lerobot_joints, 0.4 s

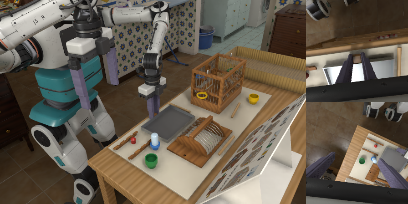R joints 121 51 -93 99 114 -108 52, 420 -260 319, 0 0 -100, 0 100 0, 128. L joints 96 18 -114 99 94 -67 63, 424 53 23, -1 0 -100, 26 97 -1, 23. Torso joints 345. Base. Camera 825 -725 670, -38 74 -55, 90 43 -5
{"right_j1.pos": 121.4, "right_j2.pos": 51.2, "right_j3.pos": -92.6, "right_j4.pos": 99.4, "right_j5.pos": 113.7, "right_j6.pos": -108.0, "right_j7.pos": 51.6, "right_grip.pos": 100, "left_j1.pos": 96.4, "left_j2.pos": 18.5, "left_j3.pos": -113.9, "left_j4.pos": 98.5, "left_j5.pos": 93.5, "left_j6.pos": -67.4, "left_j7.pos": 63.2, "left_grip.pos": 18, "t1.pos": 345.0, "forward.pos": 0.0, "left.pos": 0.0, "turn_left.pos": 0.0}

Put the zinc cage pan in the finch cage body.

{"right_j1.pos": 121.4, "right_j2.pos": 51.1, "right_j3.pos": -92.5, "right_j4.pos": 99.4, "right_j5.pos": 113.8, "right_j6.pos": -108.0, "right_j7.pos": 51.7, "right_grip.pos": 100, "left_j1.pos": 103.4, "left_j2.pos": 26.2, "left_j3.pos": -113.4, "left_j4.pos": 110.6, "left_j5.pos": 95.9, "left_j6.pos": -69.4, "left_j7.pos": 66.0, "left_grip.pos": 0, "t1.pos": 344.4, "forward.pos": 0.0, "left.pos": 0.0, "turn_left.pos": 0.0}
